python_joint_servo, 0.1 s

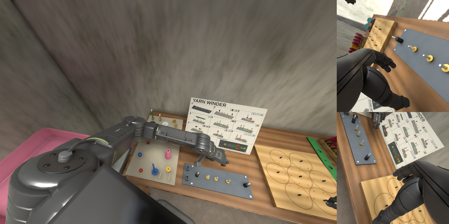R joints -30 77 23 94 111 -65 -65, 400 -462 209, 0 0 -100, 58 82 0, 81, tips 13 -10 103, 18 89 104, 3 90 105, -11 90 102, -24 88 86. L joints 51 24 -83 101 42 -48 -7, 439 -64 102, 27 2 -96, -12 99 -2, 61, tips 13 -2 105, 20 -76 105, 5 -76 105, -9 -34 55, -19 -34 49. Torso joints 808. Base. Camera 123 37 700, 61 34 -72, 49 -87 0
right.servo_j([-0.516, 1.338, 0.406, 1.638, 1.943, -1.142, -1.141])
right.gripper.move(0.081)
right.move_thumb(0.013, -0.010, 0.103)
right.move_index(0.018, 0.089, 0.104)
right.move_middle(0.003, 0.090, 0.105)
right.move_ring(-0.011, 0.090, 0.102)
right.move_little(-0.024, 0.088, 0.086)
left.servo_j([0.885, 0.418, -1.456, 1.771, 0.729, -0.830, -0.130])
left.gripper.move(0.061)
left.move_thumb(0.013, -0.002, 0.105)
left.move_index(0.020, -0.076, 0.105)
left.move_middle(0.005, -0.076, 0.105)
left.move_ring(-0.009, -0.034, 0.055)
left.move_little(-0.019, -0.034, 0.049)
torso.move(0.808)
base.move(0.000, 0.000, 0.000)

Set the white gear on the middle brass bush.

right.servo_j([-0.514, 1.339, 0.401, 1.637, 1.944, -1.138, -1.143])
left.servo_j([0.889, 0.620, -1.432, 1.851, 0.821, -0.792, -0.118])
left.move_little(-0.019, -0.034, 0.048)
torso.move(0.809)
